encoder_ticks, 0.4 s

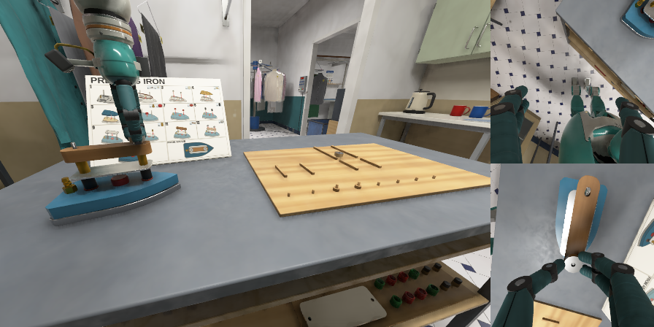R joints 125 -20 120 86 83 88 157, 533 -189 140, 0 1 -100, 96 -29 0, 19, tips 0 -19 146, 12 17 146, -12 18 147. L joints 102 64 -44 119 -62 112 -4, 338 155 307, 0 0 -100, 0 -100 0, 126, tips 0 75 145, 12 -74 147, -12 -74 147. Torso joints 467. Base. Head -52 23. Camera 165 -73 212, 57 -72 -39, -78 -62 0
3476,1821,3416,3028,2998,3046,3832,19,0,-19,146,12,17,146,-12,18,147,3203,2772,1543,3405,1338,3317,2007,126,0,75,145,12,-74,147,-12,-74,147,467,0,0,2048,1461,2309

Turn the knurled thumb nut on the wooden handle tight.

3480,1823,3415,3028,2993,3050,3728,33,0,-27,146,12,26,146,-12,25,147,3203,2772,1544,3405,1338,3317,2007,126,0,75,145,12,-74,147,-12,-74,147,467,0,0,2048,1462,2309
